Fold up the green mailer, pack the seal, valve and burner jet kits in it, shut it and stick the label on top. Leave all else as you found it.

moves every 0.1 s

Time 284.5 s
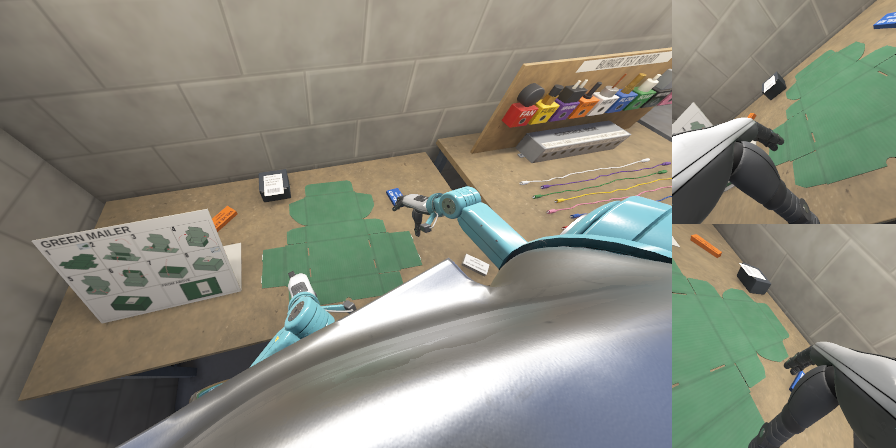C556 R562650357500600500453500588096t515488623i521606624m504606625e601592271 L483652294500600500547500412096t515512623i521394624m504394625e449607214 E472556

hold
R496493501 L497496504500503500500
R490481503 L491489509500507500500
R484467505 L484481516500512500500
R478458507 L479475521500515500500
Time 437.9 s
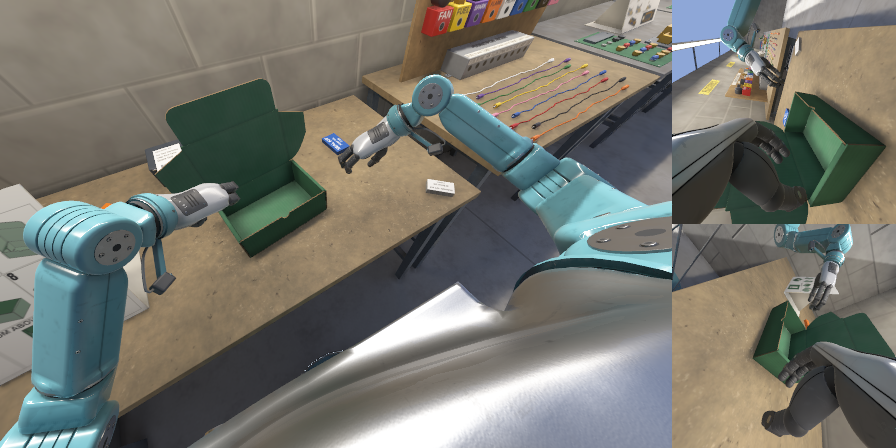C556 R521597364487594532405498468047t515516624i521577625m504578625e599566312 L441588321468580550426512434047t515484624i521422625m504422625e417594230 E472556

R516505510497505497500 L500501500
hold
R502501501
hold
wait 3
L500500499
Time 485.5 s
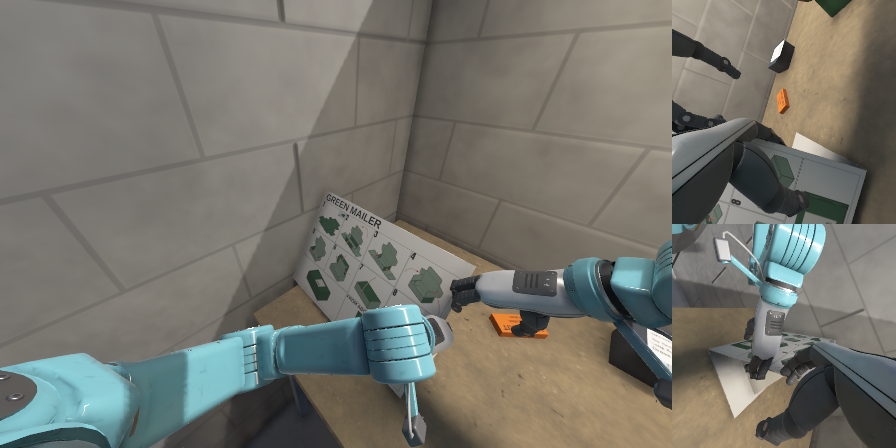C535 R564578302517595526416500555066t515505625i521589625m505582625e614574236 L539604304486592537406499466063t515490625i522417625m510408624e466599297 E526535

Rm499508501 L495503507i499498500m491516501
Rm499506500 Lm495511500
Li500499500
Rm499505500 Lm496507500
Rm498505500 Lm497506500
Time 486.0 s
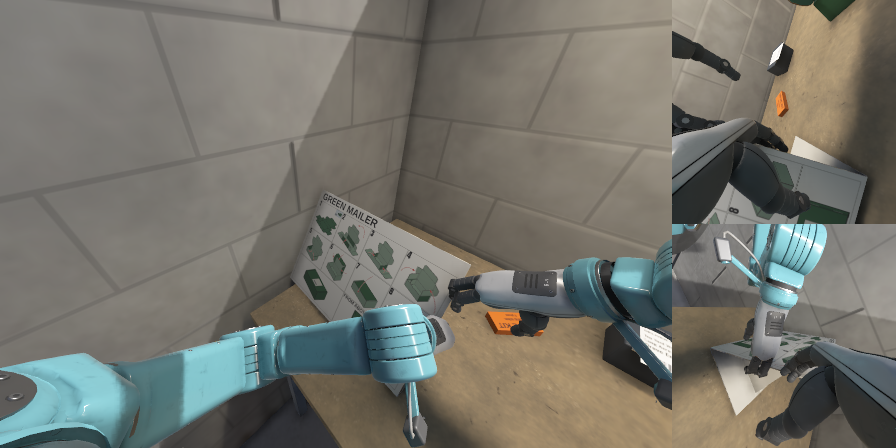C535 R564578302516595526416500554069t515505625i521589625m505588625e613574236 L539604303487593535406499465060t515492625i521414625m502418625e465599296 E526535

Rm498505500 Lm497505500
Lm498504500
hold
R498500502500500500500 L499501502500500500500m498503500
R498500502m498505501 Lm498503500
Lm499502500
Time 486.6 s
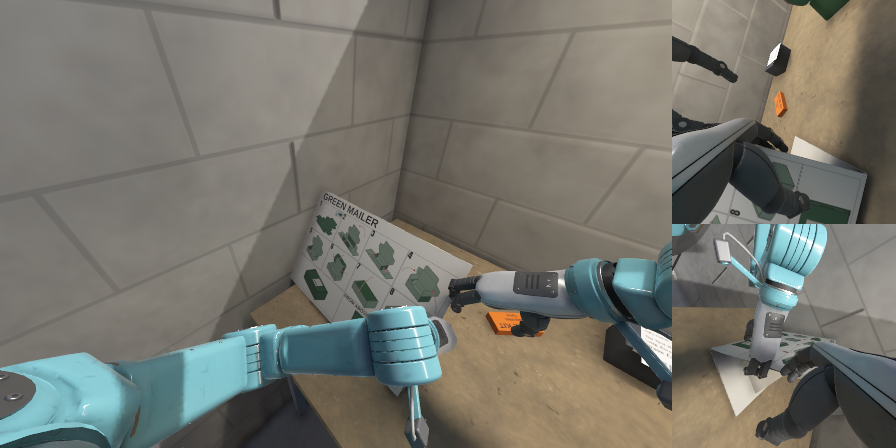C535 R564578302516595526416499554068t515505625i521589625m504587625e614574235 L540604303486592536406498467060t515492625i521414625m501418625e467598296 E526535

Rm499507501 Lm499500500
L497500502
R500500501m499506500 Lt500498500i500502500m502502500
R507497495 Lt500497500i500503500m503503500
R514493489t500502500i500497500m499501500 L499500501t500493500i500505500m502504500
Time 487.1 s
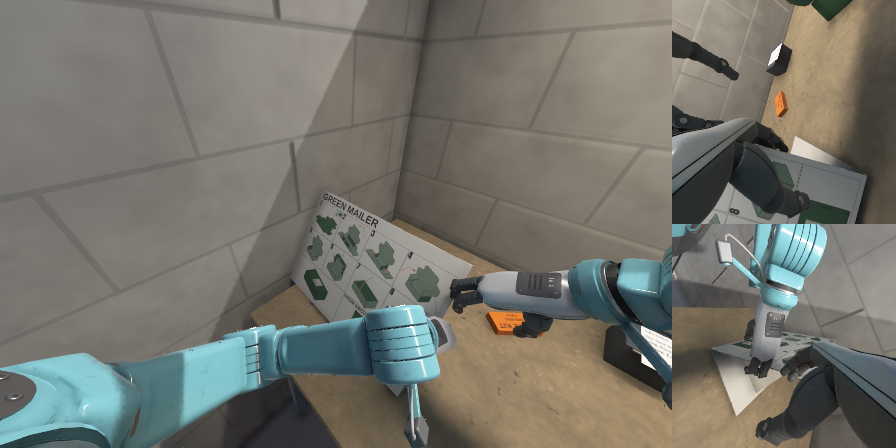C535 R565578301516595526416499554071t515505625i521589625m503592626e615574234 L540604303486593535406499466059t515490625i521416625m504418625e466599295 E526535

R519489484499502501500t500507500i500491500m501490500 L504500495t500499500i500501500m501499500
R520488484498505503500t500511500i500488500m501489500 L509500487t500501500i500499500m500498500
R515491491497510506500t500510500i500494500m501488499 L512500481499502499500m500497500
R507494499496514509500t500503500i500496500m500494499 L512500479499506500500
R501496505495515511500t500503500m500495500 L507501481499511501500t500501500e503496504
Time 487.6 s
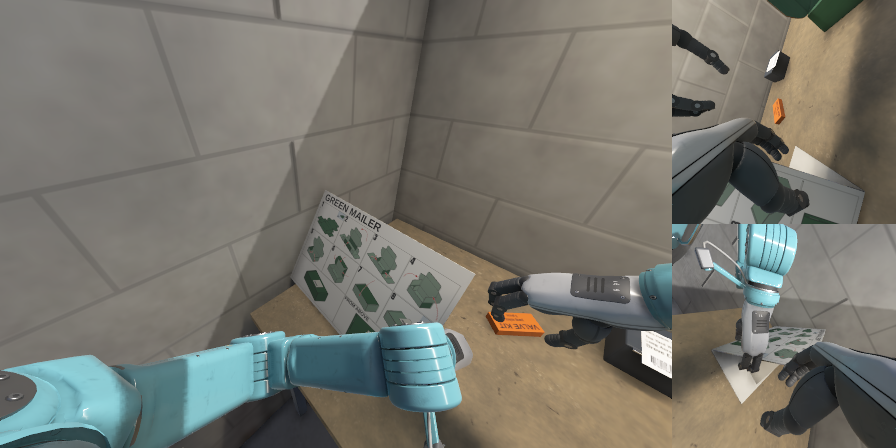C535 R573573295511597521424495565048t515515625i521578625m504579625e619572227 L544604296488593535405499469058t515489625i521417625m504416625e471599293 E526535

R499498507495515511500t500500499m500499500 L501501484499516502500e495491514
R499498508495515510500t500505500i500496500m500498500 L497501486499518502500e490489519
R499498507495516510500t500499500i499500500m500499500 L497500486499518502500e490488519
R500498507496516511500t500504500i500498500m500498500 L498501486499518502500e491487518
R500498506496516511500t499500500i500501500m500499500 L498501486498518502500e491486517
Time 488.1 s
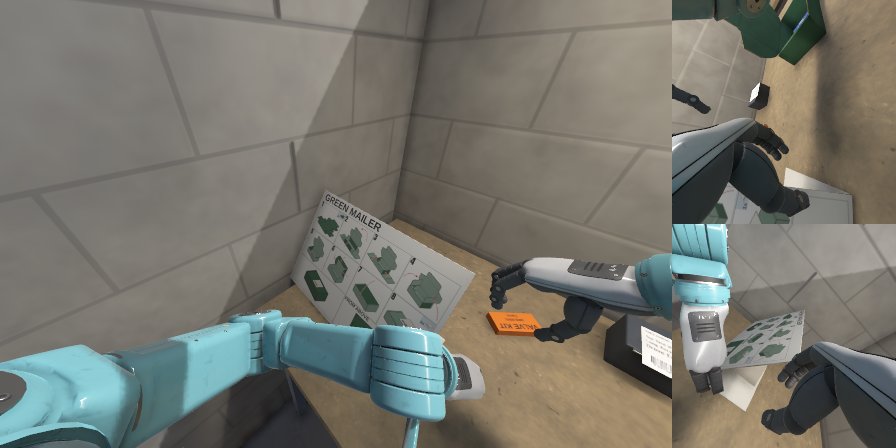C535 R572572298496599511447489584044t515517624i521575625m504576625e618574229 L544604288495593537400495499058t515490625i521417625m504416625e468593301 E526535

R499498507495515510500m500501500 L497501487498517502500e493490513
R499498507495515510500t500499500m500501500 L497501488499515502500e495494507
R499499506496515510500 L498501491499512501500
R500498505496515511500 L499500493499509501500
R499499506495516511500
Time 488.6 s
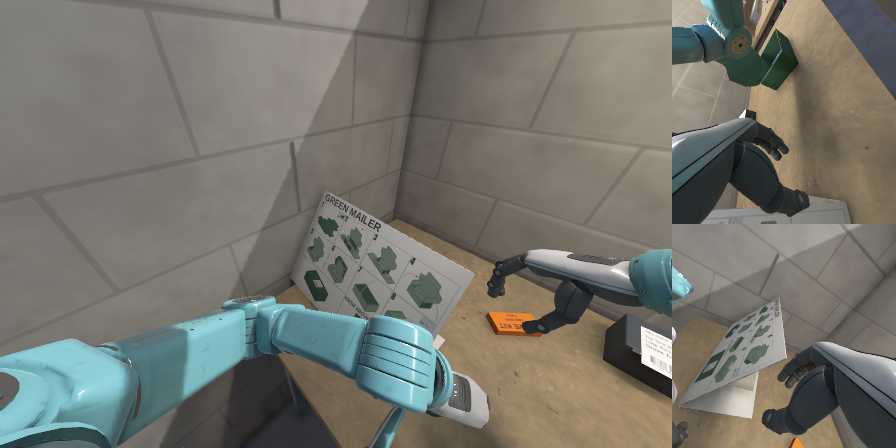C535 R571571301481598506471489595044t515517624i521576625m504577625e616575230 L543605283501594535403493523058t515490625i521417625m504416625e465590305 E526535

R499499507495516510500
R499498506496515510500 L500500500500500500500
R500498505496515510500
R500499506496515510500
R499499506495515511500
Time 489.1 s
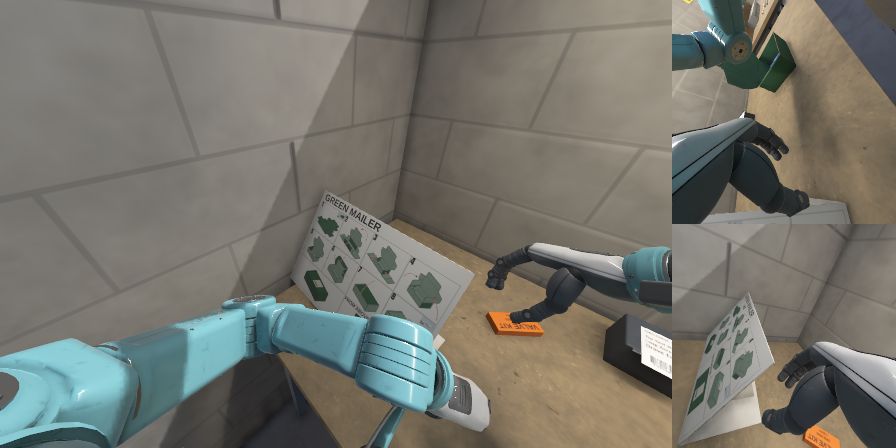C535 R570570305463593506504495600044t515517624i521576625m504577625e614577232 L543605282502594535404492525058t515490625i521417625m504416625e465590305 E526535

R499499506495516511500
R499499505495516510500
R499498505496515510500
R499499505496515510500
R500499505496516510500
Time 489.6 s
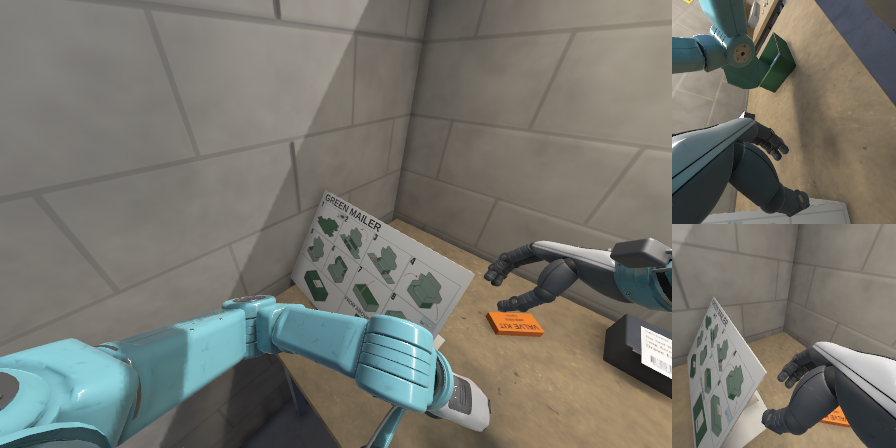C535 R569569307449585510529506596044t515517624i521576625m504577625e612579234 L543605282502594535404492525058t515490625i521417625m504416625e465590305 E526535

R499499505495516511500
R499499505495515511500
R499499506495515510500
R498499505496515510500
R498498505496515510500e500498503
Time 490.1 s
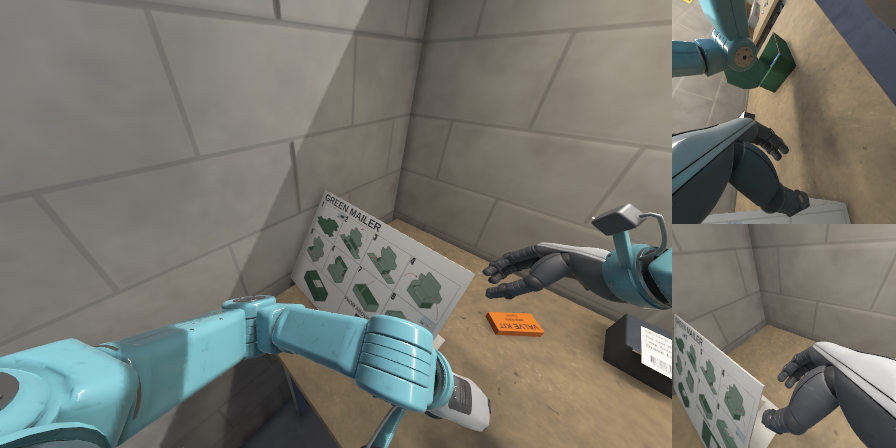C535 R568568311437575521553523581044t515517624i521576625m504577625e608581237 L543605282502594535404492525058t515490625i521417625m504416625e465590305 E526535

R499499504496514510500e503496501
R499499504496513509500e504494501
R499500503497511507500e503495501
R499500503497508505500e503495500
R500499502499504503500
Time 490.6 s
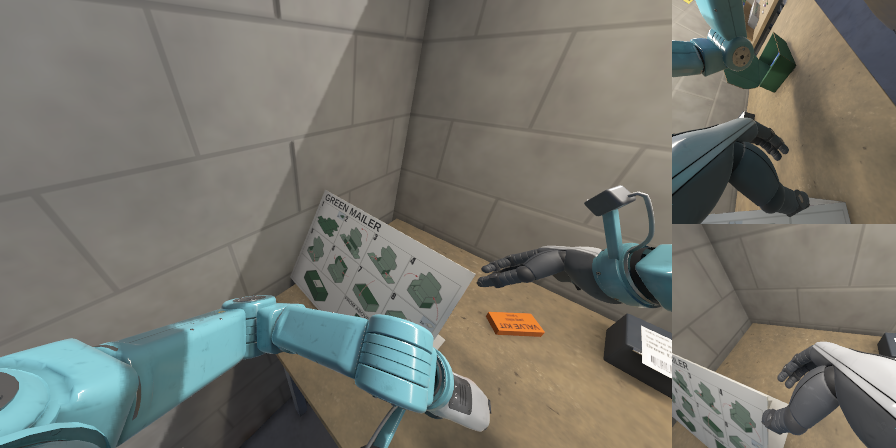C535 R567567313432567530565537566044t515517624i521576625m504577625e610578237 L543605282502594535404493525058t515490625i521417625m504416625e465590305 E526535

hold
R500500499500500500500
hold
hold
R493507503t500505500i500495500m500495500
R486513506
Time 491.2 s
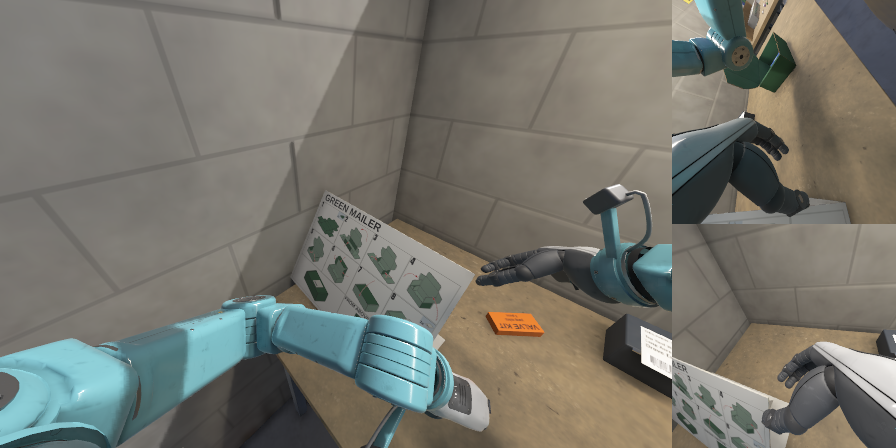C535 R566568314432566531566537566042t515518624i521575625m504576625e609579237 L543605282502594535404492525058t515490625i521417625m504416625e465590305 E526535

R482517508t500505500i500495500m500495500
R482517509t500504500i500495500m500495500
R484516508t500504500m500496500
R487513506t500501500i500499500m500499500
R491509504t500505499i500497499m500498499
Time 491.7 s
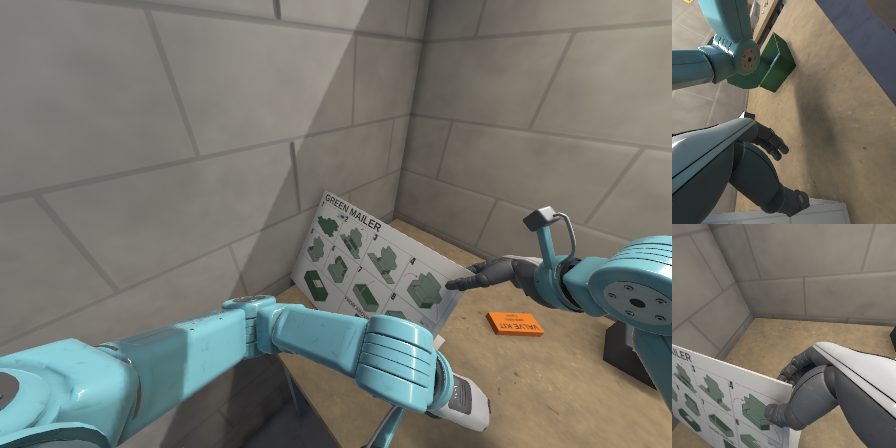C535 R558576318432566531565537566029t515525624i521568625m504568625e604583239 L543605282502594535404492525058t515490625i521417625m504416625e465590305 E526535

R494506503t500501500i500499500m500499500
R495505502t500505499i500497500m500498500
R495504502t500508498i500495499m500497499
R497502501t500499500i500501500m500500501
Rm500501501
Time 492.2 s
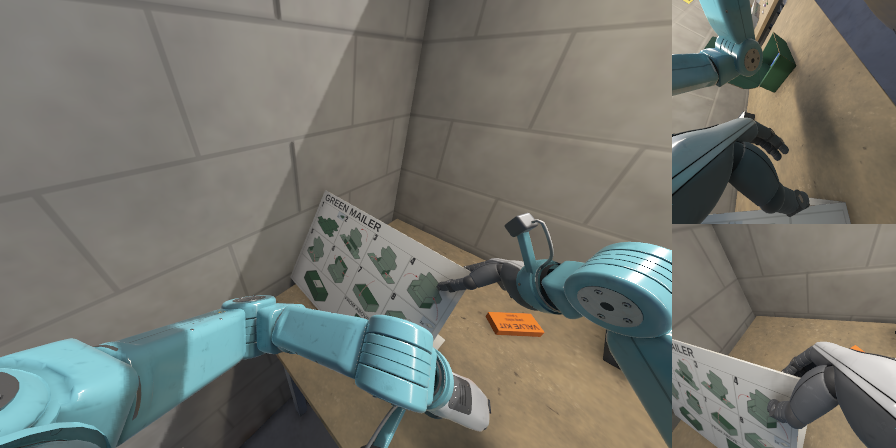C535 R555579319432566531565537566019t515530623i521564624m504566625e603584240 L543605282502594535404492525058t515490625i521417625m504416625e465590305 E526535

Rt500495502
Rt500500501i500499501m500497500
Rt500505500i500496500m500494499
Rt500507500i500495500m500494500
Ri500494500m500495500
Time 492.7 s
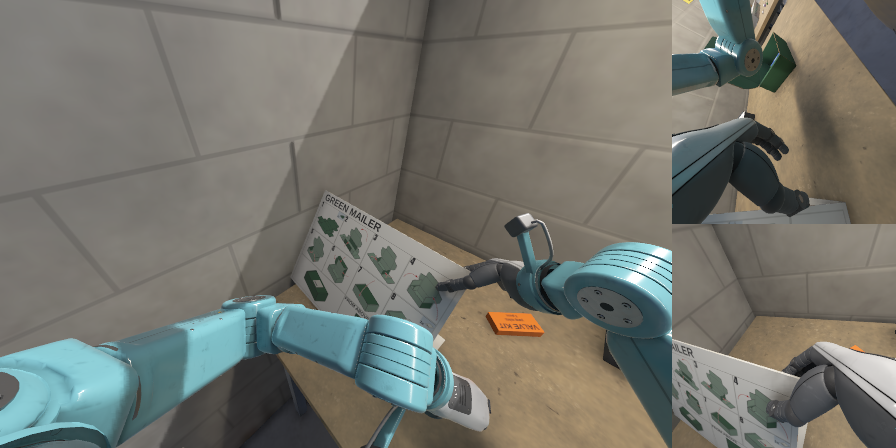C535 R555579319432566531566537566018t515530624i521563625m504562625e603584240 L543605282502594535404492525058t515490625i521417625m504416625e465590305 E526535

Rt499500500i500495500m500495500
Rt500499500i500495500m500494500
Ri500494500m500495500
Ri500495500m500495500
Ri500494500m500495500
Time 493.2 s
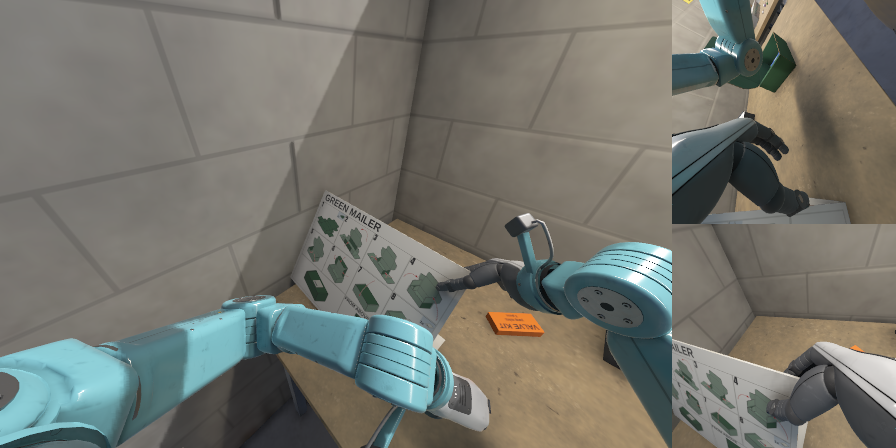C535 R555579319432566531566537566011t515530625i521556626m504555626e603584240 L543605282502594535404492525058t515490625i521417625m504416625e465590305 E526535

Rt500505499i500498499m500499499
Rt500510498i500496498m500498499
Rt501515496i499494497m500497498
Rt501515495i499493497m500496498
Rt501511497
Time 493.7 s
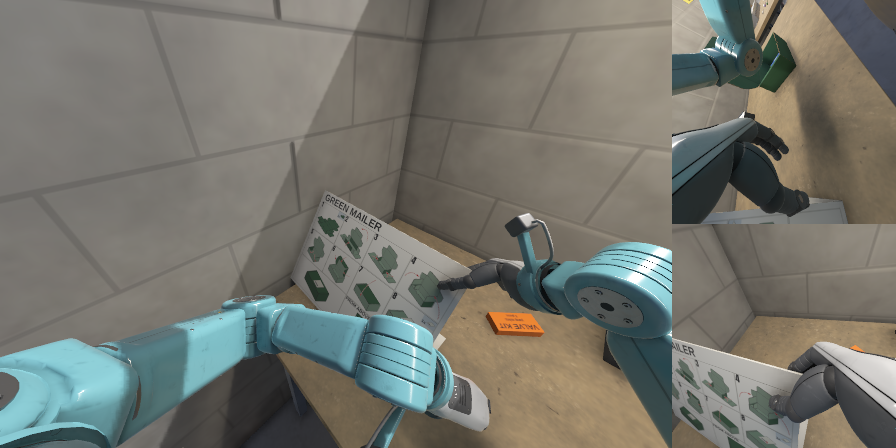C535 R555578319432566531566537566000t516536624i521551624m504550624e603584240 L543605282502594535404492525058t515490625i521417625m504416625e465590305 E526535

Ri500493497
Rt500510497
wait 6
R508501494
R516501487
R522500483500499500500
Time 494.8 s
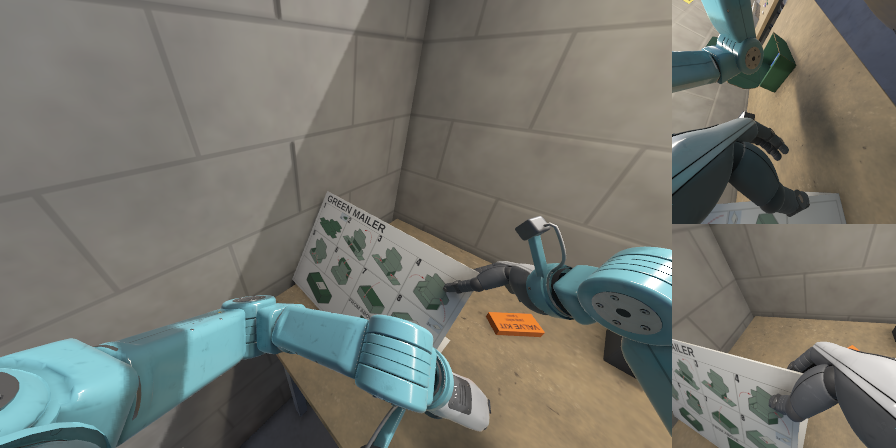C535 R558578316432566531566537566000t516537624i521551624m504550624e605585237 L543605282502594535404493525058t515490625i521417625m504416625e465590305 E526535

R523500482
R522500482
R522500482500499500500
R523500482500498500500
R523500482
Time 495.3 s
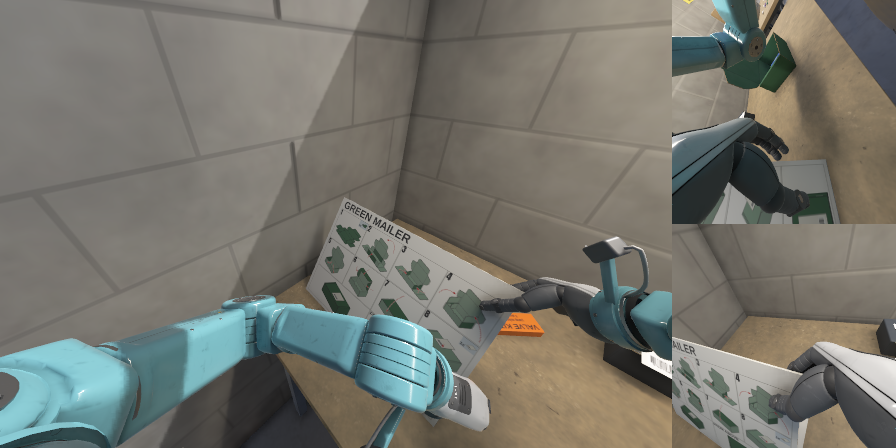C535 R570578307431566530564537567000t516537624i521551624m504550624e612585225 L543605282502594535404493525058t515490625i521417625m504416625e465590305 E526535

R522500482i499492497
R522500482500499500500e514495475
R523500483e513494474
R523500483500499500500
R522500482499499500500
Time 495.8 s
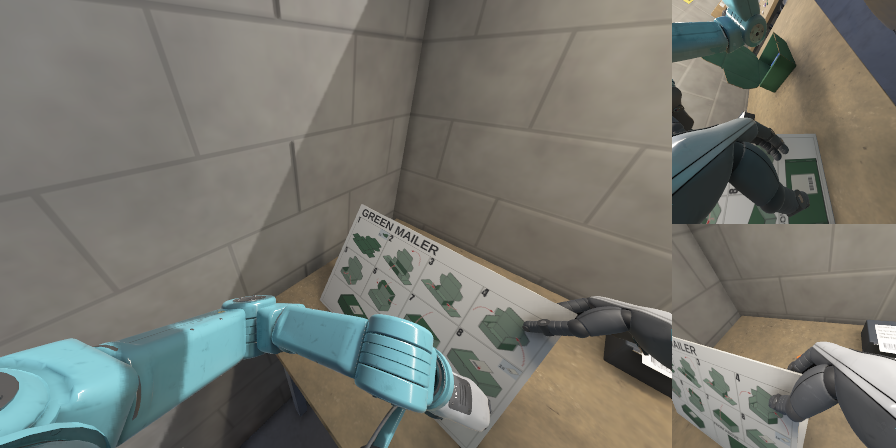C535 R582578297430566529563537568000t516537624i521551625m504550624e618583212 L543605282502594535404493525058t515490625i521417625m504416625e465590305 E526535

R522500482
R521500484500499500500
R518500487
R510500492500499500500
hold
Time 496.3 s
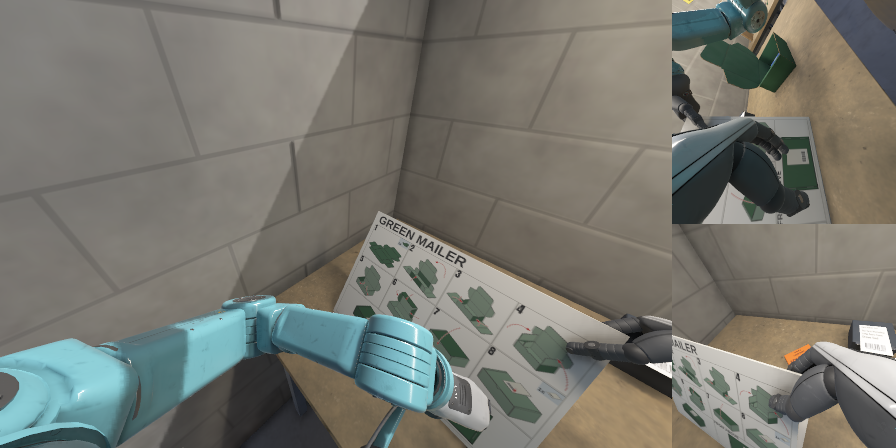C535 R591578290430566527562538569000t516537624i521551625m504550624e621581201 L543605282502594535404492525058t515490625i521417625m504416625e465590305 E526535

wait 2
R500500500t499505498i499495498m500499500
Rt500499500i500499500m500499500
Ri500501500m500501500
Rt500499500i500502500m500502500
Rt500499500i500503500m500503500
Rt500498500i500503500m500504500
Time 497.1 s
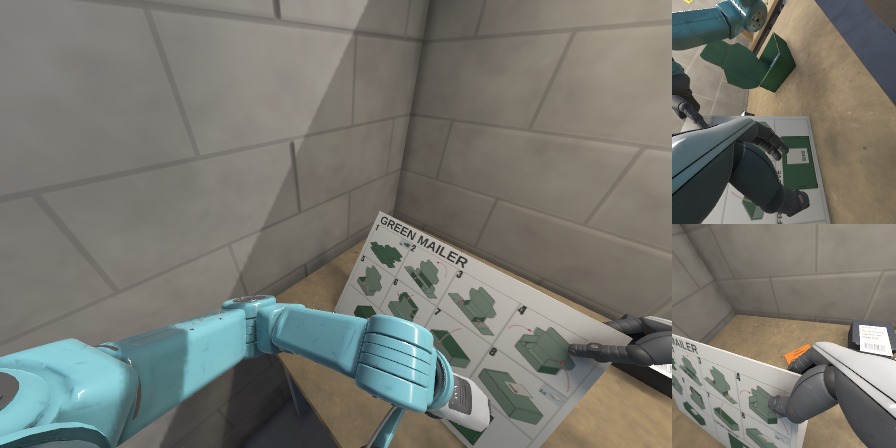C535 R591578290430566527562538569003t516534624i521553625m504551624e621580201 L543605282502594535404492525058t515490625i521417625m504416625e465590305 E526535

Rt500492500i500511500m500512501
Rt500486500i500516500m500516501
Rt499483500i500518500m500518501
Rt499485500i500516500m500515500
Rt500492500m500512500
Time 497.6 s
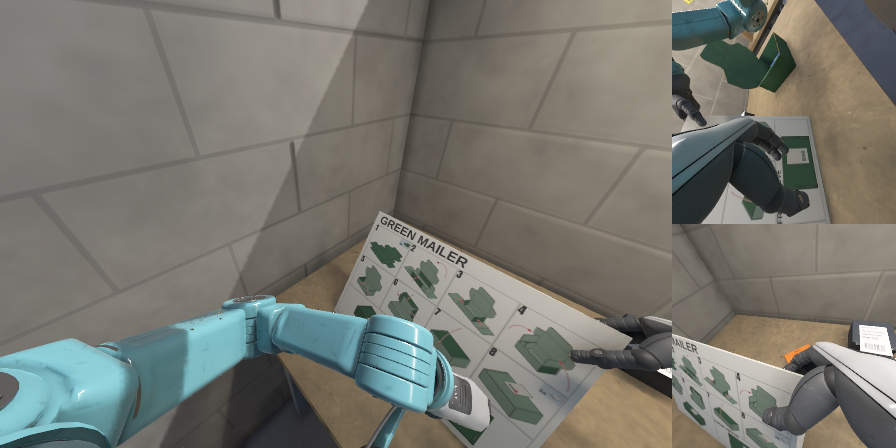C535 R591578290430566527562538569037t515519624i521571625m504570625e621580201 L543605282502594535404492525058t515490625i521417625m504416625e465590305 E526535

Rt500497500
hold
hold
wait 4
R505495498
R514487495
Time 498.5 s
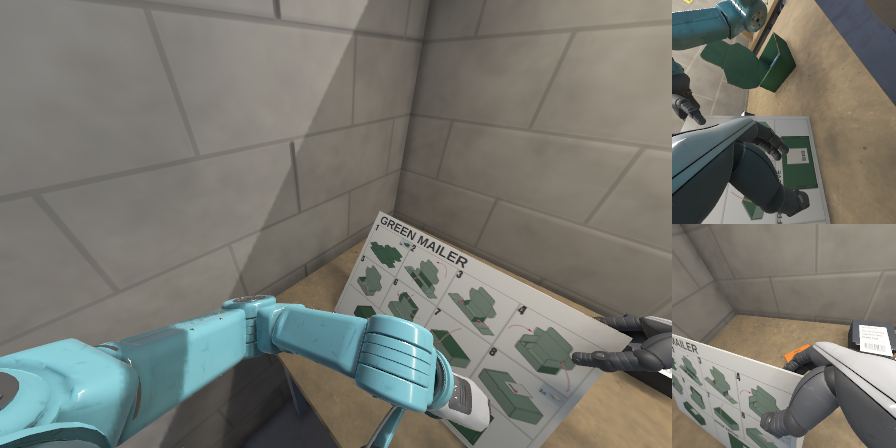C535 R592578290430566527562538569050t515514624i521579625m504579625e621580201 L543605282502594535404492525058t515490625i521417625m504416625e465590305 E526535

R524479492
R532471490
R538468492
R542469498
R543473504
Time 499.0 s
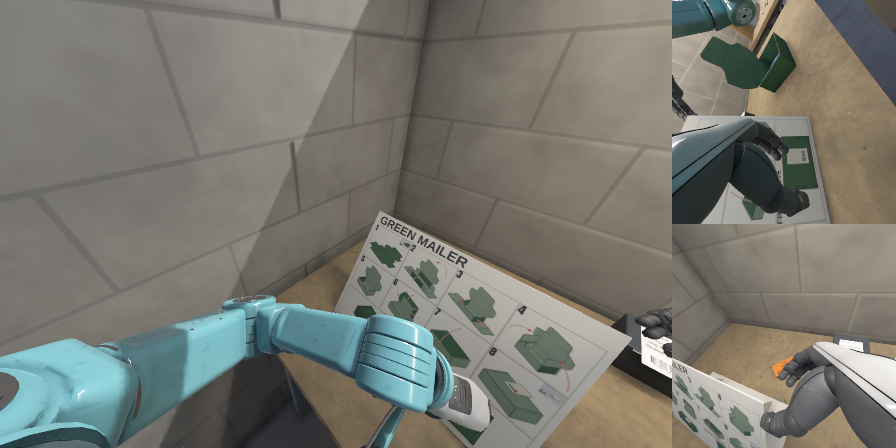C535 R609563286430566527562538569050t515514624i521579625m504579625e626571201 L543605282502594535404492525058t515490625i521417625m504416625e465590305 E526535

R541476506
R534480506
R525485505
R515491503
hold
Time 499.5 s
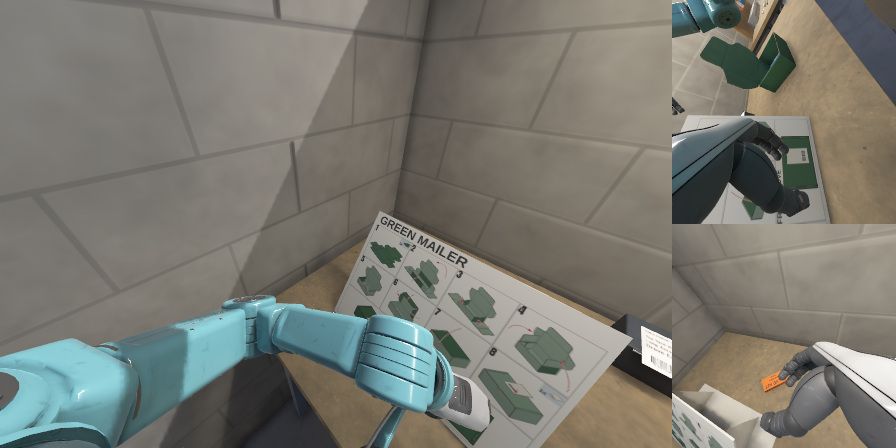C535 R625554289429566527562538569050t515514624i521579625m504579625e629563207 L543605282502594535404492525058t515490625i521417625m504416625e465590305 E526535

R501499500
R500500500
hold
B500501500
B500510501
B500525504
